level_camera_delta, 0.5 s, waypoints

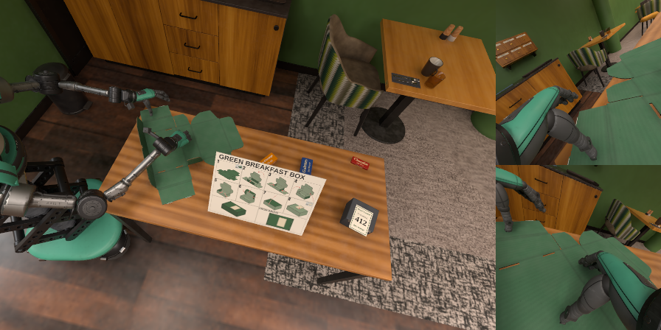R -264 1048 686, -21 95 21, 55 -6 83, 96, tips 16 -13 123, 21 104 125, 5 107 125, -12 107 121, -28 104 102. L -376 1033 899, 38 92 8, -70 34 -63, 96, tips 16 14 122, 21 -106 124, 4 -106 125, -13 -107 122, -28 -104 102. Base. Camera 1065, 8 87 48, 100 -9 0

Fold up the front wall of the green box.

R479506502499487502493t499503501i500501499m499496500r500498500l500500500 L459504490500488501500t496502499i500500500m500500500r500500500l499500500 B500500500
